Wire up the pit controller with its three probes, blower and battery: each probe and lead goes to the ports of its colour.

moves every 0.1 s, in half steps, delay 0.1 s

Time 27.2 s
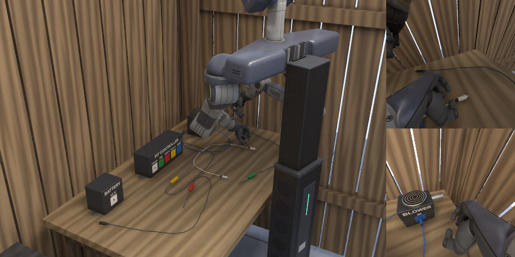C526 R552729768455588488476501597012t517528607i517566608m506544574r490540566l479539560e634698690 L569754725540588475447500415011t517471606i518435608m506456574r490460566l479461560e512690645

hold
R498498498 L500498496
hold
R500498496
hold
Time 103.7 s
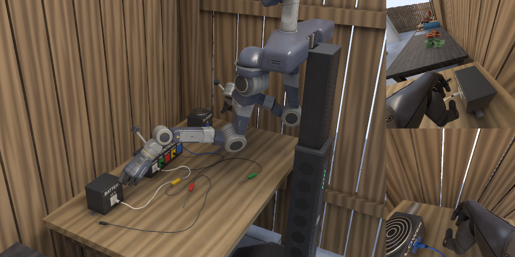C526 R544728763465588531566500575011t517529606i517566608m507543574r490540566l479539559e616708707 L433733605459588522546499589011t518472606i518434608m506456574r491460566l479461560e540703642

L466546421498480502500
L468550425498480502500
L473552434498482500500
L479550446500486500500
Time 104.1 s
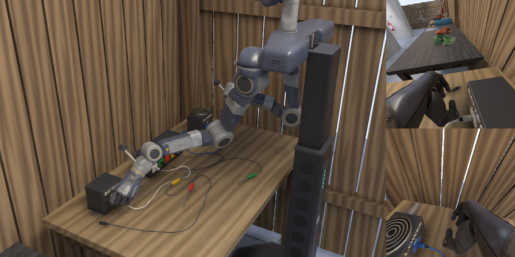C526 R544728763465588531566500575011t517529606i517566608m507543574r490540566l479539559e616708707 L425744587456588515531499595011t518472606i518434608m506456574r491460566l479461560e526699642

L484540457500490502500
L489526471498492502500
L495512486
hold
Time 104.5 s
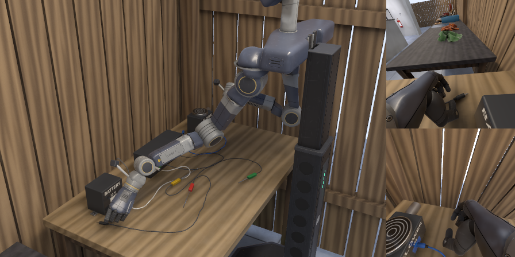C526 R544728762465588531566500575011t517529606i517566608m507543574r490540566l479539559e616708707 L421754577454588511523500597011t518472606i518434608m506456574r491460566l479461560e517695638

hold
hold
hold
hold
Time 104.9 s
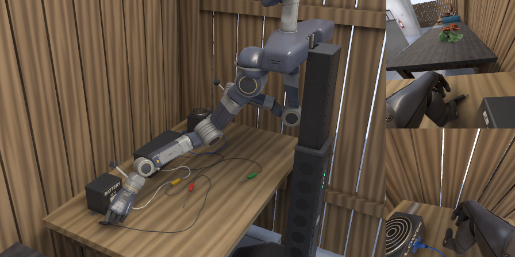C526 R544728762465588531566500575011t517529606i517566608m507543574r490540566l479539559e616708707 L421754577454588511523500597011t518472606i518434608m506456574r491460566l479461560e517695638

hold
R504500502 L504498502
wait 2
L502498500
hold
L494504501500498500500
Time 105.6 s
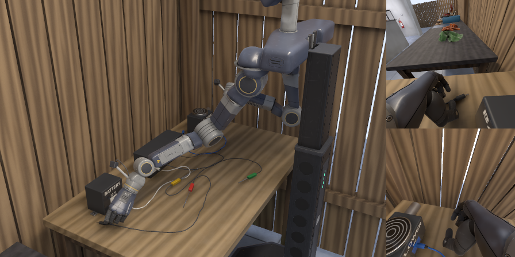C526 R544728763465588531566500575011t517529606i517566608m507543574r490540566l479539559e616708707 L421754577454588511523500597011t518472606i518434608m506456574r491460566l479461560e517695638

L482514504
L476522504500498500500
L478526504
L486526503
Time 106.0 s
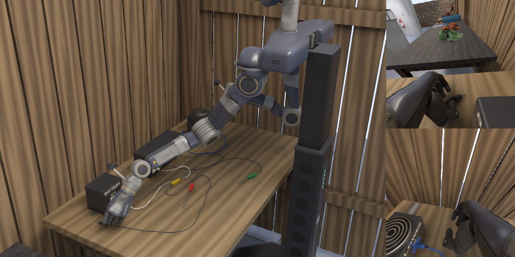C526 R544728763465588531566500575011t517529606i517566608m507543574r490540566l479539559e616708707 L417757577454588510521500598011t518472606i518434608m506456574r491460566l479461560e513693636

L494522503
L498512502
L502504500
hold
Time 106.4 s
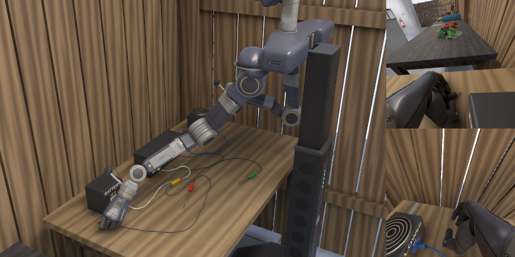C526 R544728763465588531566500575011t517529606i517566608m507543574r490540566l479539559e616708707 L415762578454588510521500598011t518472606i518435608m506456574r491460566l479461560e511692633

hold
Lt500496500i500504500
Li500505500
Lt500496500
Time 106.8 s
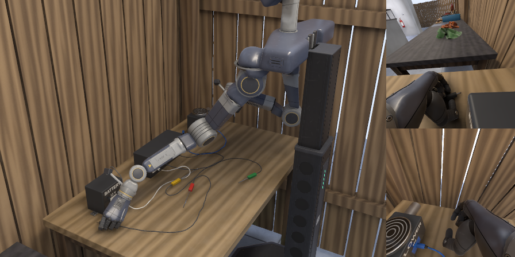C526 R544728763465588531566500575011t517529606i517566608m507543574r490540566l479539559e616708707 L415762578454588510521500598007t518469606i518437608m506456574r491460566l479461560e511692633

Lt500497500i501505500
Li501505500
Lt499498500i500505500
Lt499498500i500505500
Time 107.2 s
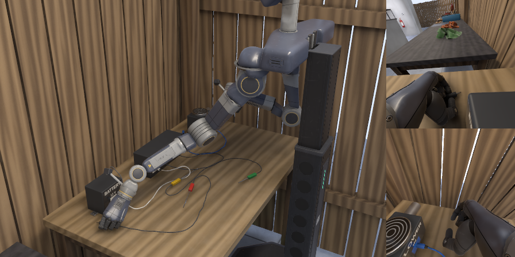C526 R544728763465588531566500575011t517529606i517566608m507543574r490540566l479539559e616708707 L415762578454588510521500598002t518467606i519442608m506456574r491460566l479461560e511692633

Lt500501500i500501500
Lt500498498i500503498m500500498r499500499l500499499
Lt501495497i501505496m500500497r500500497l500500497
Lm500500497r500500497l501500497
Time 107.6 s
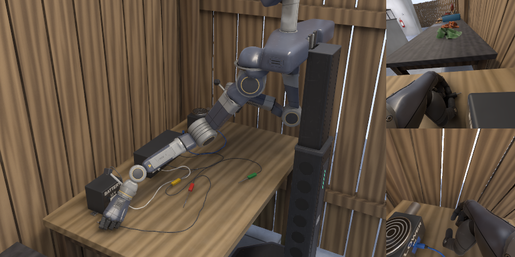C526 R544728763465588531566500575011t517529606i517566608m507543574r490540566l479539559e616708707 L415762578454588510521500598001t518466605i519443607m506456573r490460565l479461559e511692633

Lt500494498i501506498m500500497r500500497l501500497
Lm500500497r500500497l501499497
Lm500500497r500500497
Li501506497m500500497r500500497l500500498
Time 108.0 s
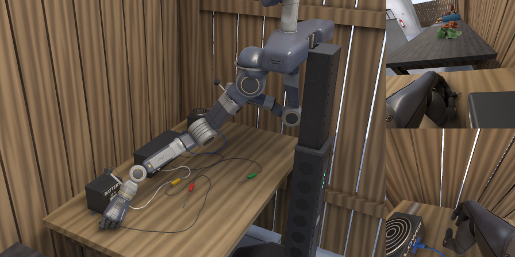C526 R544728763465588531566500575011t517529606i517566608m507543574r490540566l479539559e616708707 L415762578454588510521500598000t518465606i519444607m506456568r490460560l479460555e511692633

L502496500t500493497i501507497m500500497r500499497l500500498
L504476500t501492496i502508496m500500497l500500498
L508448497t501492497m500500497r499499498l500499498
L519426490500502500500t501495498i501505498r499499498
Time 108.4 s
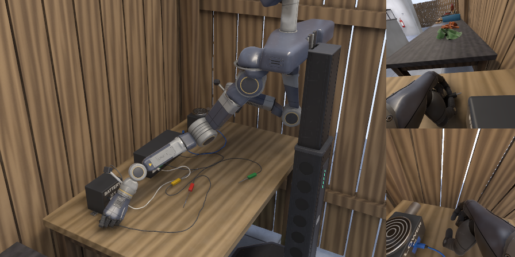C526 R544728763465588531566499575011t517529606i517566608m507543574r490540566l479539559e616708707 L415759578454588510521500598000t518465606i519444608m506456565r491459558l479460552e511692634

L533414485t501496498i500504498m500499498l500499499e517502532
L543410490500504500500r500498499l500499499
L551414503500506500500t500494497i500505497
L554434537500506500500i501506497
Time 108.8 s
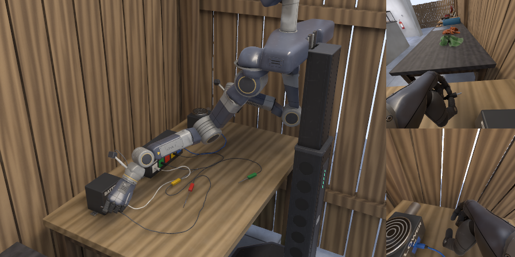C526 R544728763465588531566499575011t517529606i517566608m507543574r490540566l479539559e616708707 L424738576454588511524500597001t518465606i519444608m506455563r490457556l478459551e518695642

L555456571500506500500t501492496i501507496
L555466585500506500500i501508496
L555468587500506498500t501491495i501509495
L555470587500506498500i502509495e579520506
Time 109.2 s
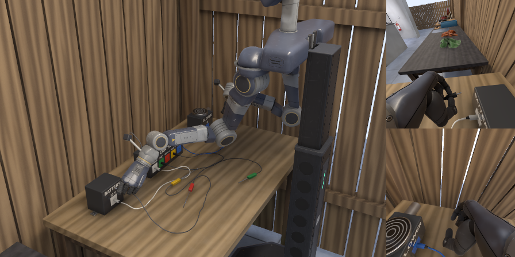C526 R544728763465588531566499575011t517529606i517566608m507543574r490540566l479539559e616708707 L434731591455588513528500596000t518465606i519444608m506455563r490457556l478459551e532699646

L555474587502506500500t501490495e580518496
L557484589502506500500t501490496
L557498589500506498500
L555512589500506498500e565526405
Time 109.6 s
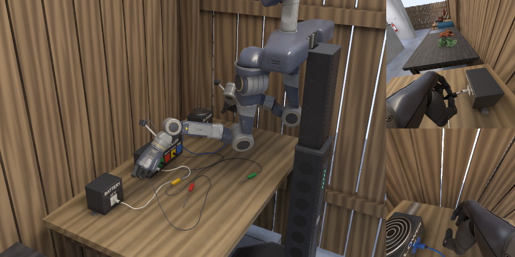C526 R544728763465588531566500575011t517529606i517566608m507543574r490540566l479539559e616708707 L446726611455588515532500595000t518465606i519444608m506455563r490457556l478459551e550704644

L555520589500506500500e540524353
L555524587500506500500e507510351
L555524585502506498500e485498393
L557528585502506498500e484496441
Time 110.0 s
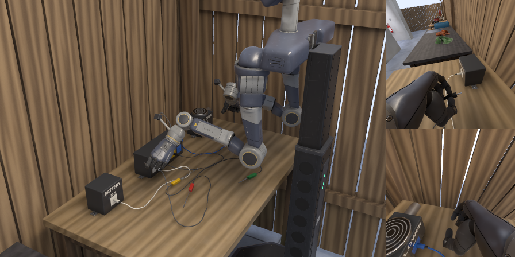C526 R544728763465588531566500575011t517529606i517566608m507543574r490540566l479539559e616708707 L458730630456588517537501593000t518465606i519444608m506455563r490457556l478459551e559708616

L557526589500506500500
L557524587500506498500
L557522589500506498500
L557524587500506500500t502492496i501508496
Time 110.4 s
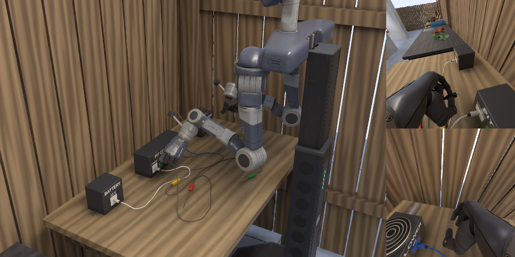C526 R544728763465588531566500575011t517529606i517566608m507543574r490540566l479539559e616708707 L470735650458588519541500591000t518465606i519444608m506455563r490457556l478459551e556708609

L555524587500506500500t501495497i500506497
L553526587500506500500t501496498i500505498
L549530584500508500500
L526548564502508500500m500500501
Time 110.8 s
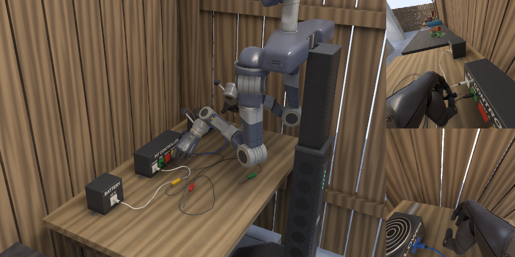C526 R544728763465588531566500575011t517529606i517566608m507543574r490540566l479539559e616708707 L483742672458588521546501589001t518465606i518444608m506455563r490457556l478459551e559708620

L500564538502508498500l500500501
L482554522t501494498i501505497e514496537
L478534516500502500500t501493497i501506496
L487516509t501492496i501507496m500500499
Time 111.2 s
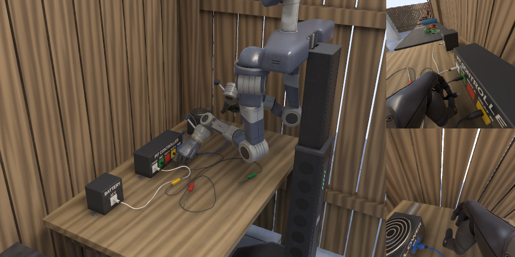C526 R544728763465588531566500575011t517529606i517566608m507543574r490540566l479539559e616708707 L482753678460589523549500587001t518465606i519444608m506455563r490457556l478458551e561708626

Lt501491496i502508496l500500499
Lt501492496i501507496
Lt501496498i501504498
Ll501500500
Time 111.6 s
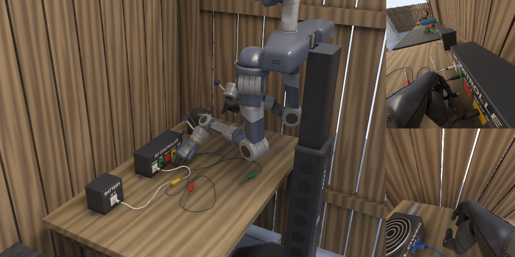C526 R544728763465588531566500575011t517529606i517566608m507543574r490540566l479539559e616708707 L480754679460588523550500587000t518465606i519444608m506455563r490457556l478458551e562707629

Lm500500501
L500500498
L498500496
hold
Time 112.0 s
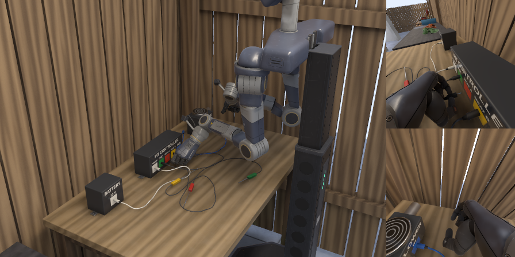C526 R544728763465588531566500575011t517529606i517566608m507543574r490540566l479539559e616708707 L480754679460589523550500587001t518466606i519444608m506455563r490457556l478458551e562707629

hold
hold
L496496504500498498500
L489492509498496496500
L487494511
